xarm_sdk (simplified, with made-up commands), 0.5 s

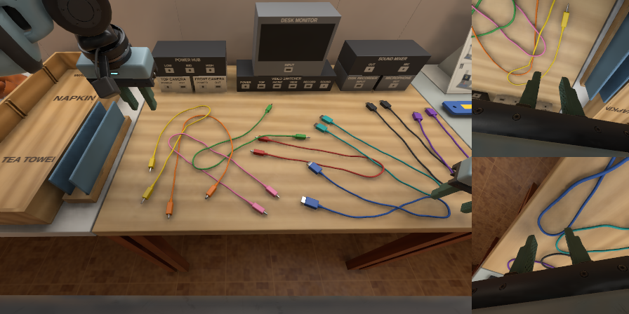R 397 -462 29, 17 -12 -98, 57 82 0, 45. L 571 204 146, 22 0 -98, 0 100 0, 30. Base. Head 0 53. Camera 211 0 429, 60 0 -80, 0 -100 0
right.set_servo_cartesian([397.2, -462.3, 29.4, -179.8, 11.8, 145.0])
right.set_gripper_position(344)
left.set_servo_cartesian([571.1, 204.3, 146.3, 179.9, 12.5, 179.8])
left.set_gripper_position(234)
base.move(0.0, 0.0, 0.0)
head.move(0.1, 53.0)

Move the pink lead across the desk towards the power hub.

right.set_servo_cartesian([436.3, -400.9, 107.1, -179.9, 11.9, 142.9])
base.move(0.1, 0.0, 0.0)
head.move(0.1, 52.8)
